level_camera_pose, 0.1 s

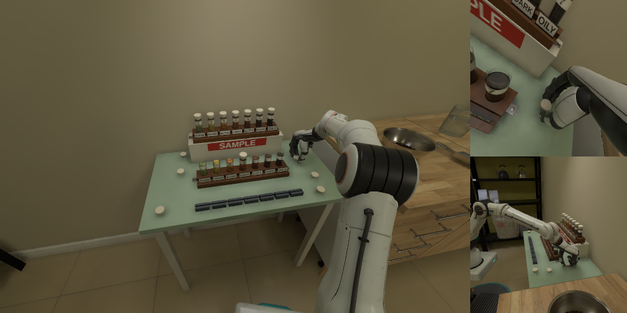R 322 588 741, 0 100 -1, -19 1 98, 32, tips 21 39 177, 34 92 178, 9 92 178, -14 57 94, -31 56 84. Base. Head 7 38. Camera 614, 0 62 78, 100 0 0
R581647435500600499481501598032t500500500i500500500m500500500r500500500l500500500 B500500500 E500500

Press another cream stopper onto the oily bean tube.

R580647435500600499481501598026t500501500i500497500m500495500r500500499
